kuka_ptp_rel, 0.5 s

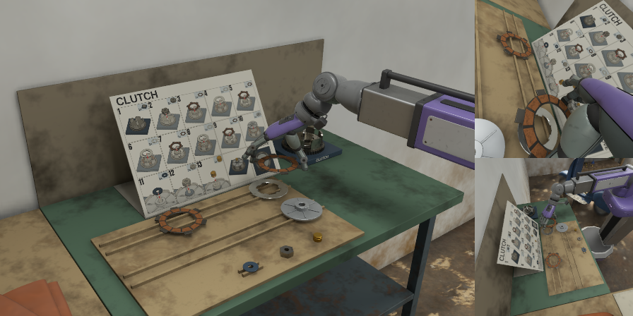R joints -17 92 105 22 -62 -40, 673 261 102, 2 -2 -100, 63 78 0, 93, tips 20 -18 118, 25 130 102, 4 114 120, -15 125 109, -32 110 92. Torso joints 638. Base. Camera -258 863 656, 80 -42 -44, -46 -89 1

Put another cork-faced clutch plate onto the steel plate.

PTP_REL {A1 10.05, A2 1.05, A3 36.3, A4 3.49, A5 -3.84, A6 -8.06}
